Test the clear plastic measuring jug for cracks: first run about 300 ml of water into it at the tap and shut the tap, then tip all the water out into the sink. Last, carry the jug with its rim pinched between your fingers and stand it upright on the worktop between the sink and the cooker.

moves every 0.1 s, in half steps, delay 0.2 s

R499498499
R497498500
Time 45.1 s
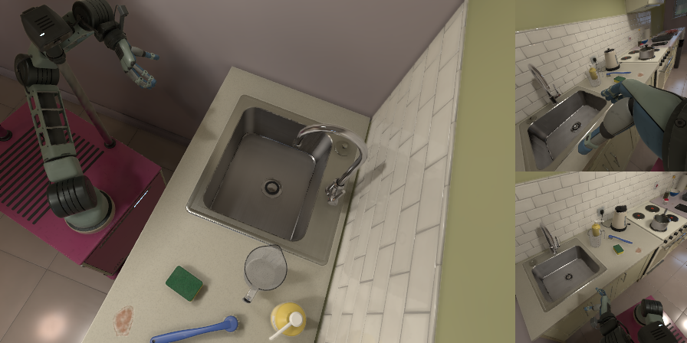C564 R444695422583555501503497400081t513490603i518589604m503590605r489590602l476588586e329745454

R493494504497496500500
R486486514493492501500
R476476524487486504500
R466468534483482506500
R455460540477476506500
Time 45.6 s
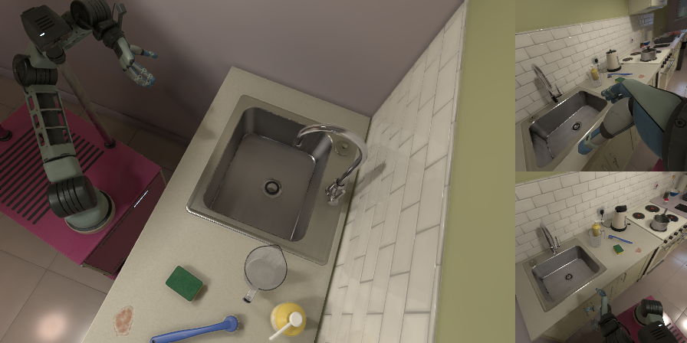C564 R443694424583556502506494400081t513490603i518589604m503590605r489590602l476588586e327745454

R445452547472472506500e449486469
R434444550466468506500e443484464
R424436551463466506500e439478454
R442432533479466502500
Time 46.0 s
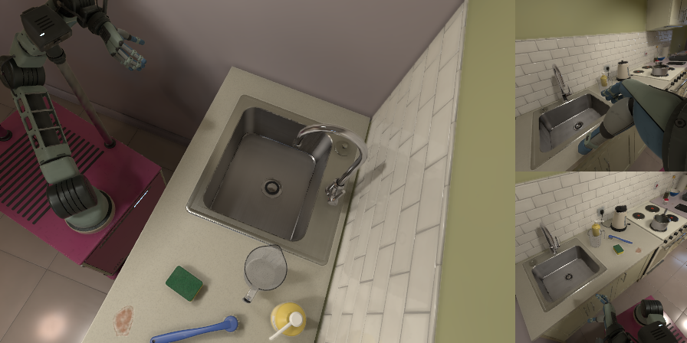C564 R434686433580560506523479405081t513490603i518589604m503590605r489590602l476588586e318742448

R472428509501466501500
R496426487518464501500
R507424470527460498500
R515424453530458496500
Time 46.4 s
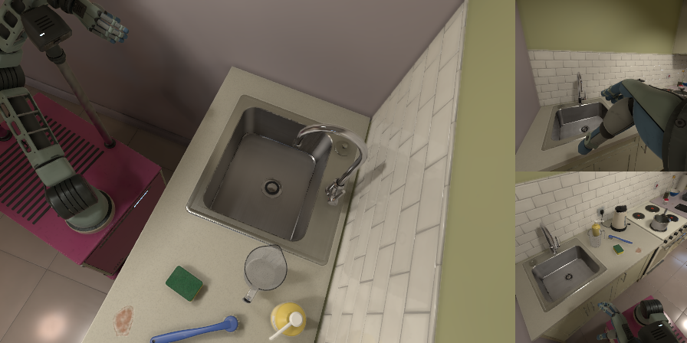C564 R423674440576563513544465417081t513490603i518589604m503590605r489590602l476588586e308732436

R536430418528456489500e482416387
R563450379525462480500e487426386
R584472353525472474500e494432384
R600496340525482472500e504436383
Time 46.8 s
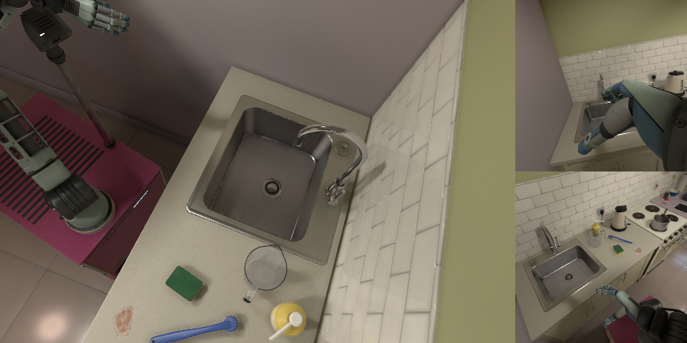C564 R426655431567554551569479431081t513490603i518589604m503590605r489590602l476588586e304713414

R610524338524494476500e518440385
R614554342521506482500e529444394
R611580354518516487500e538452405
R607604361516524496500e545456415
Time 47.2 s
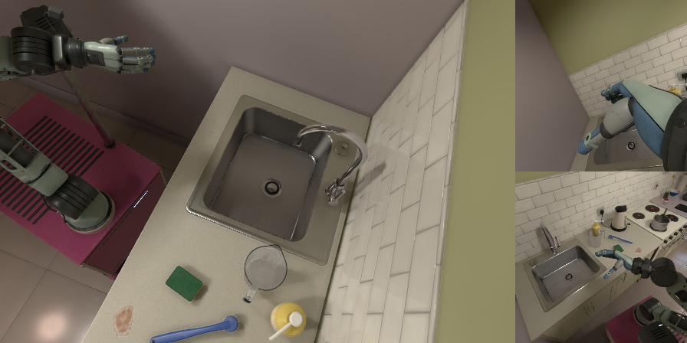C564 R447653398566530569575478438081t513490603i518589604m503590605r489590602l476588586e306699388

R597626374511528503500e551462423
R584638389506530508500
R565640406500532514500
R549642419496530518500e552478464
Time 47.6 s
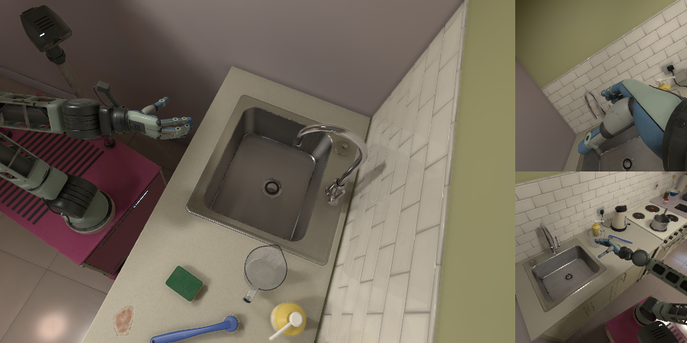C564 R471676367577520560563483425081t513490603i518589604m503590605r489590602l476588586e316689368

R532628436496526518500e547482470
R522620446494524520500e544484476
R513600459493520518500e538488484
R504578470493514516500e528492489
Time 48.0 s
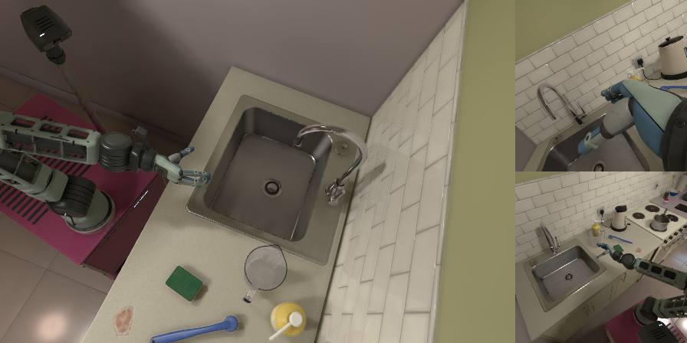C564 R482706348585531542548489413081t513490603i518589604m503590605r489590602l476588586e327684358

R500552480494510511500e518494493
R500528492
R499508499500502503500
R499500501
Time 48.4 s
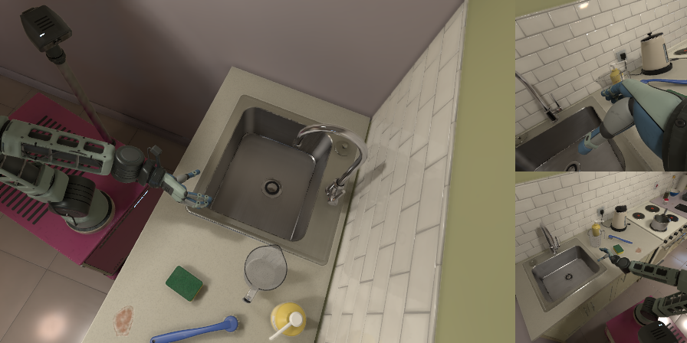C564 R484724341585542531539489408081t513490603i518589604m503590605r489590602l476588586e333682355

hold
hold
hold
hold
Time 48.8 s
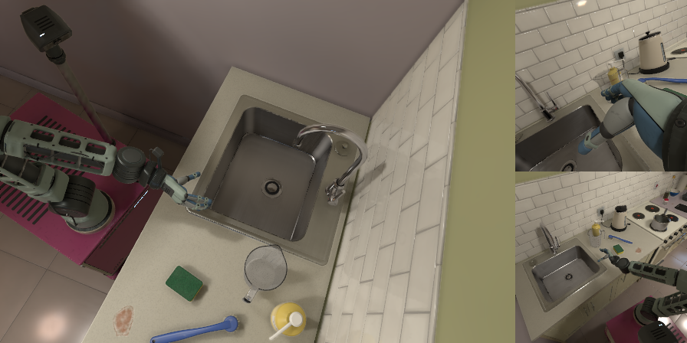C564 R484726340585543530538490408081t513490603i518589604m503590605r489590602l476588586e334682355

R499496501
R497496503
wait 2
R501496499500502500500
R510492490500516500500
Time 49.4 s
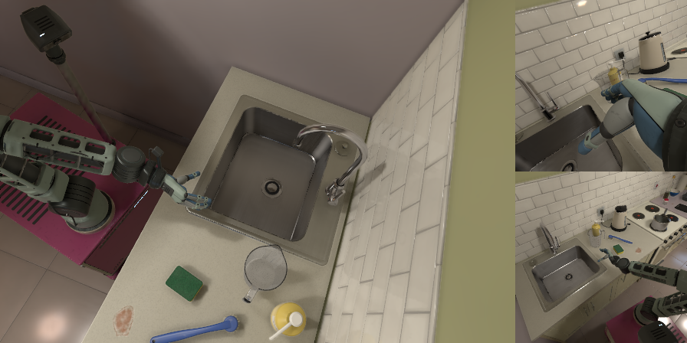C564 R484725341585543530538490408081t513490603i518589604m503590605r489590602l476588586e333682355

R518490479504530501500
R521490473506536503500
R521490473504536504500
R523490474503536503500
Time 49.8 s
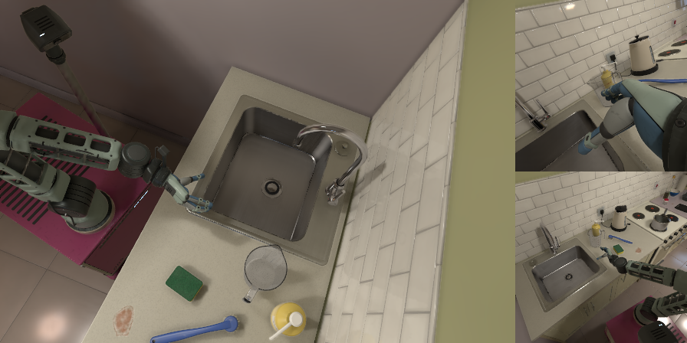C564 R487724337588544518524492403081t513490603i518589604m503590605r489590602l476588586e337681357

R523490474504536501500
R524490473504536504500
R524490473504536504500
R522490472504536501500
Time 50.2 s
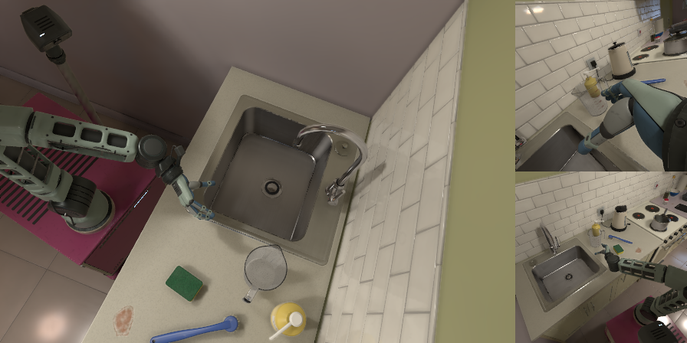C564 R492722330589546496497495400081t513490603i518589604m503590605r489590602l476588586e347679357

R523488474504536501500
R524488473504536504500
R525490472504536504500
R524490473504536501500
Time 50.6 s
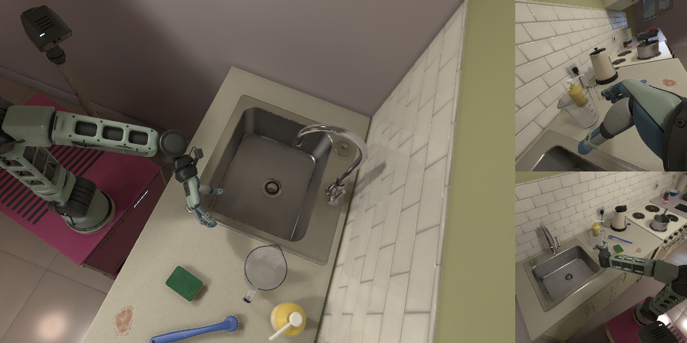C564 R497720323583549474471498404081t513490603i518589604m503590605r489590602l476588586e361678356

R524490473504536501500
R524490473503536503500
R524490473503536503500
R525488472503536503500
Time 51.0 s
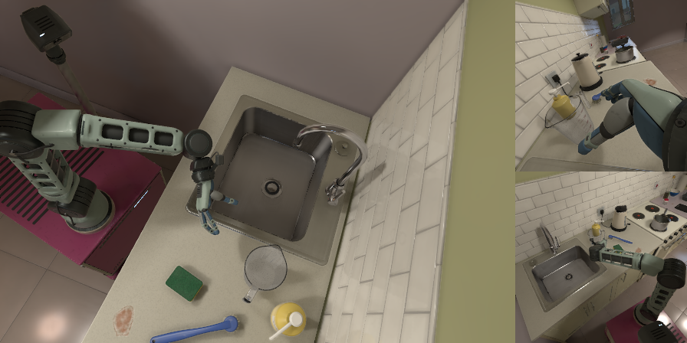C564 R502719316572552454446500416081t513490603i518589604m503590605r489590602l476588586e377679354

R524488470506536503500
R522490472506536503500
R524490470503536503500
R524488470503534503500
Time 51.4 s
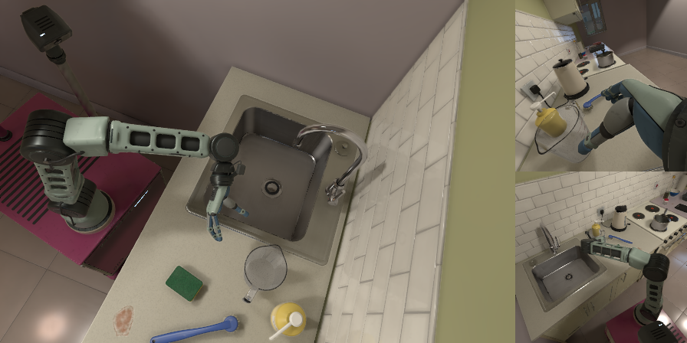C564 R507717309555556438425501434081t513490603i518589604m503590605r489590602l476588586e394682352

R524490470503536503500
R521490473503534503500
R520492477503530503500
R514492483501520501500
